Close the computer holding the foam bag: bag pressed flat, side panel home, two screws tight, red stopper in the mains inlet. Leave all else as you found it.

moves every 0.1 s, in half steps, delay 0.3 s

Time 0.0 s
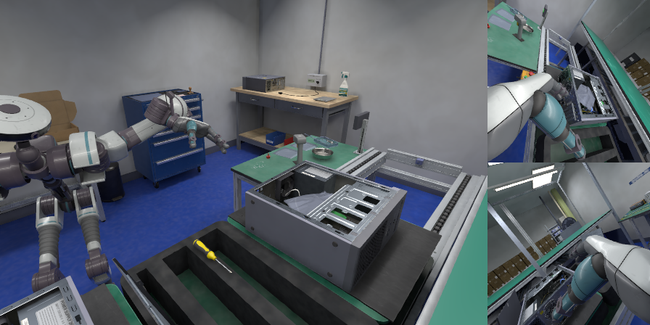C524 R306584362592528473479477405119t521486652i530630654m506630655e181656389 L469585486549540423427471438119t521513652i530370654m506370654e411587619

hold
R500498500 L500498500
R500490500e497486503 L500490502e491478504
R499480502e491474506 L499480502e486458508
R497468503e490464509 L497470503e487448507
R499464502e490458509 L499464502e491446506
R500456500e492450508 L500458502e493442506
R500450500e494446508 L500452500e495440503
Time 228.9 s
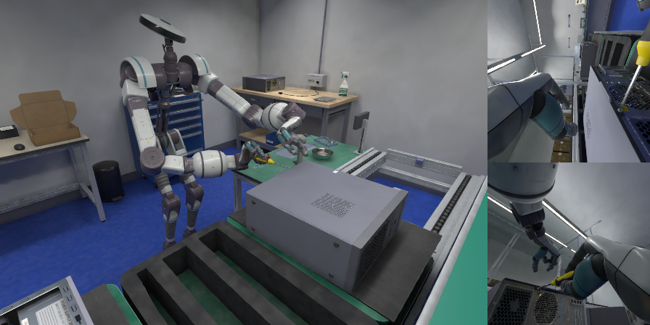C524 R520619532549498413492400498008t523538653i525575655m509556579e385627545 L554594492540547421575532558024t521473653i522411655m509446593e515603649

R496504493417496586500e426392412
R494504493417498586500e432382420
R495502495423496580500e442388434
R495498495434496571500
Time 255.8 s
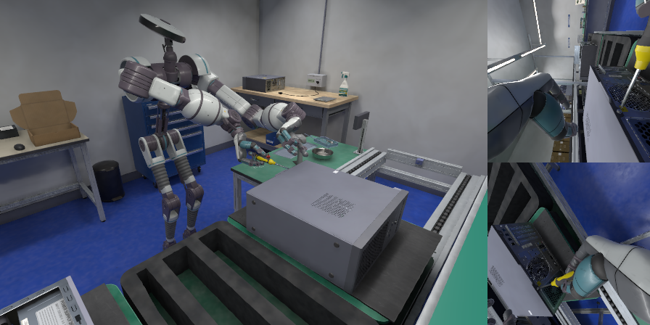C524 R520619530584514448472594480008t522538653i524575655m509556579e401532519 L554594492540547422575532558024t521473653i522411655m509446593e515602649

hold
R501502498
R503502497500502500500
R505502497
R505500497
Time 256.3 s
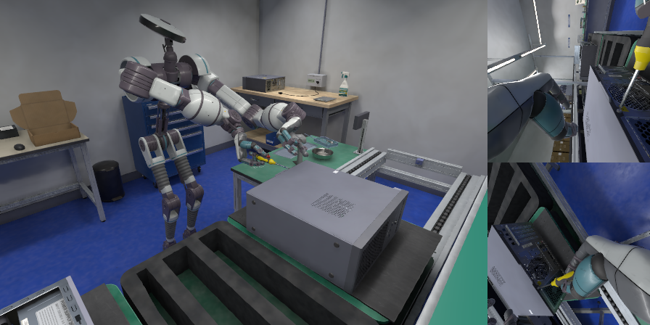C524 R520619530584514448472594479008t522538653i524575655m509556579e401532519 L554594492540547422575532558024t521473653i522411655m509446593e515602649

R505500495
R505500495
R505498495
R506498492
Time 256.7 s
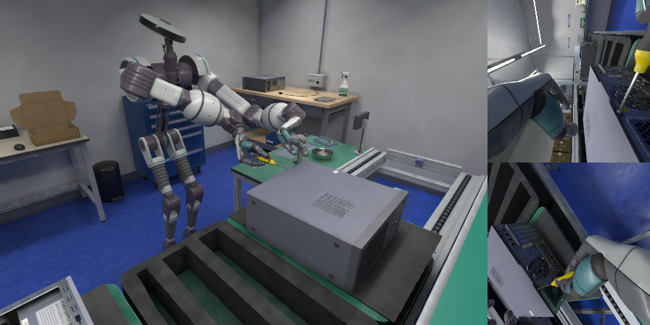C524 R521620529584514447472594480008t522538653i524575655m509556579e402533519 L554594492540547422575532558024t521473653i522411655m509446593e515602649

R508500492
hold
hold
hold
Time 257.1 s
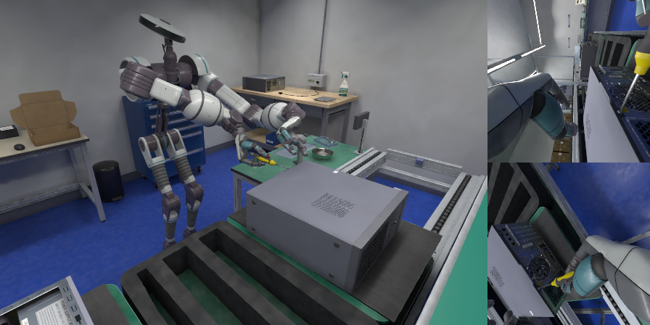C524 R521620529584514448472594480008t522538653i524575655m509556578e402533519 L554594492540547421575532558024t521473653i522411655m509446593e515602649

hold
R505500495
R501498498
R500500500
R499498502
hold
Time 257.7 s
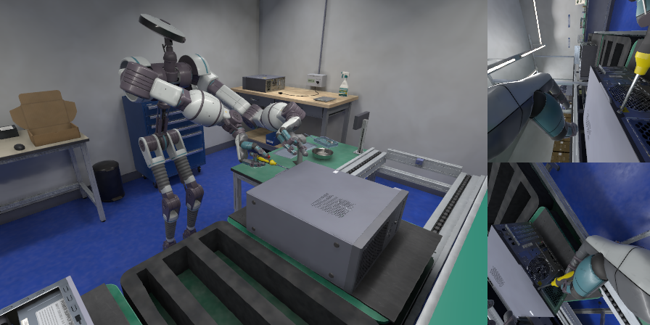C524 R521620529584514447472594480008t522538653i524575655m509556578e402533519 L554594492540547421575532558024t521473653i522411655m509446593e515602649

hold
R500498500
hold
R503500497
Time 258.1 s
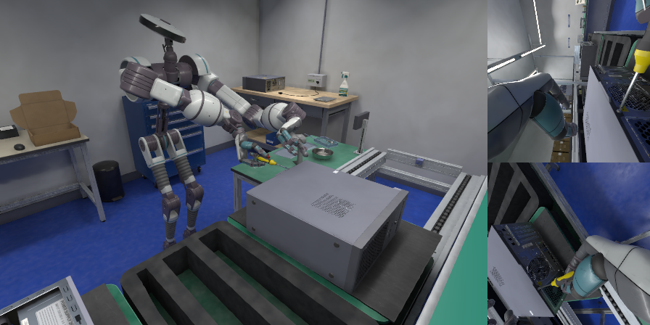C524 R521619530584514447472594480008t522538653i524575655m509556579e402533519 L554594492540547422575532558024t521473653i522411655m509446593e515602649

R505500495
R505500495
R503500497
R503500497
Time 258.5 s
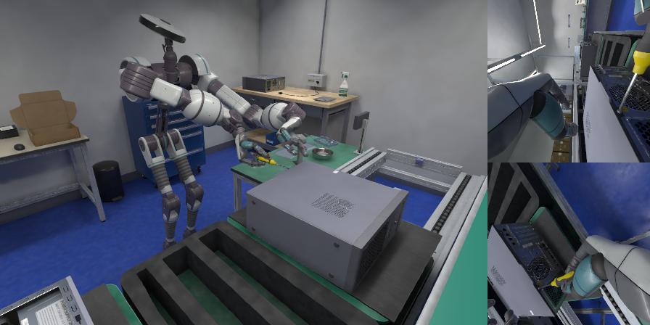C524 R521619529584514447472594480008t522538653i524575655m509556579e402533519 L554594492540547422575532558024t521473653i522411655m509446593e515602649

hold
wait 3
R505498495t504533487i505469486
Rt505535486i506466485
Rt505537485i506465484
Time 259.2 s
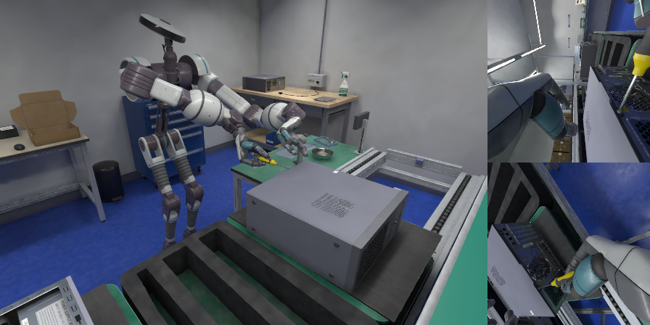C524 R521619529584514447472594480008t522538653i524575655m509556579e402533519 L554594492540547421575532558024t521473653i522411655m509446593e515602649

R505500495
hold
hold
R505502495533500467500
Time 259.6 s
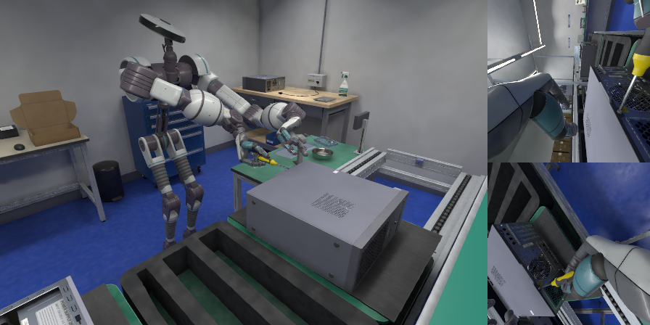C524 R521619529584514447472594480007t522538653i524574655m509556578e402533519 L554594492540547421575532558024t521473653i522411655m509446593e515602649

R505506495564500434500
R499508488574500425500
R499504488570498428500e377606470
R502502491562496435500e401584484
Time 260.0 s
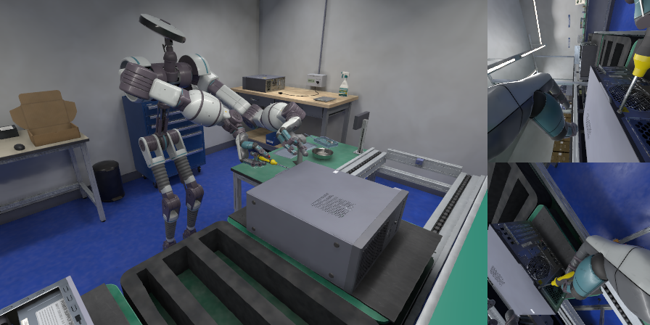C524 R522619530585509448486599495007t521538653i524574655m509556578e390542514 L555594492540547421575532558024t521473653i522411655m509446593e515603649

R505502497551496443500e422580495
R506502499547496451500e435592504
R505504497544496454500e439610514
R502506493540498457500e446618522
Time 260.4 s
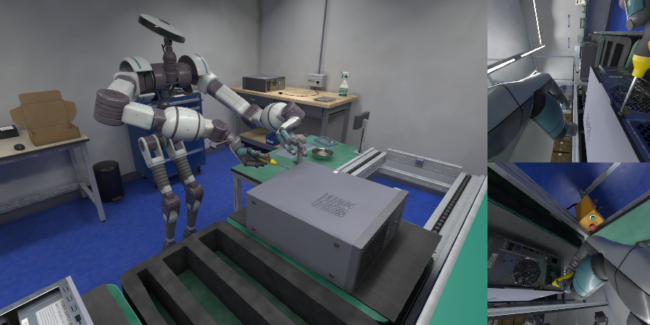C524 R522619529585492447534585540007t521538653i524574655m509556578e370562510 L554594492540547422575532558024t521473653i522411655m509446593e515603649

R503504495537498459500e452622531
R503502495533498460500e457624540
R505504497534498462500e464630551
R505504497534500462500e472628559
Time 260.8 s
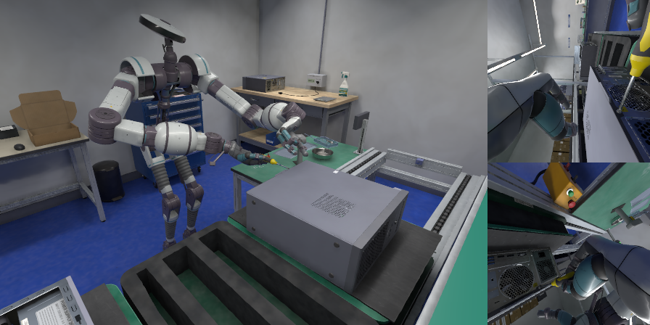C524 R522619529580483443556554563007t521538653i524574655m509556578e360583514 L554594492540547421575532558024t521473653i522411655m509446593e515603649

R503504495534500462500e481618563
R503504495536500462500e492598558
R505504497536502462500e503576551
R508502498537502459500
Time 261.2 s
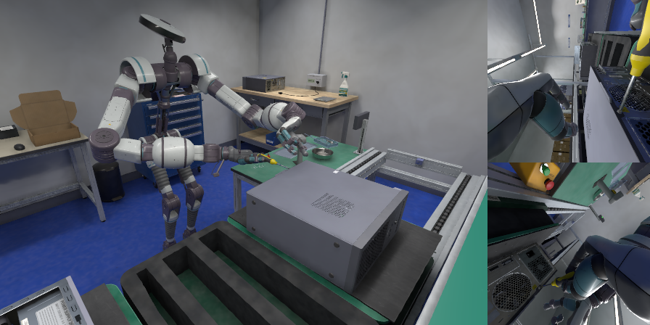C524 R522619529575478438566520573007t521538653i524574655m509556578e354607524 L554594492540547421575532558024t521473653i522411655m509446593e515603649

R508500498547502449500
R508500498557500440500
R506500499549500448500
R505498497524502471500
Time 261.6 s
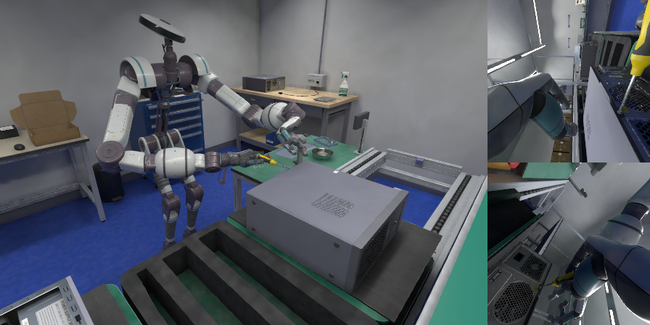C524 R522619529568476431566481572007t521538653i524574655m509556578e356620534 L554593492540547421575532558024t521473653i522411655m509446593e515602649

R503500497506502490500
hold
hold
hold
